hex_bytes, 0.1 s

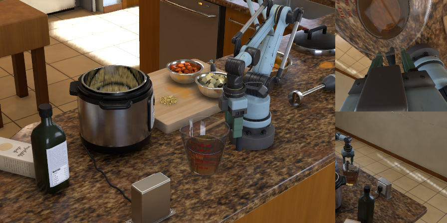R 221 885 1520, 5 100 0, -26 2 96, 52. Camera 1017, 1 48 88, 100 -2 0

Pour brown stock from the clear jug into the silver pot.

8117FF86D80981E814841
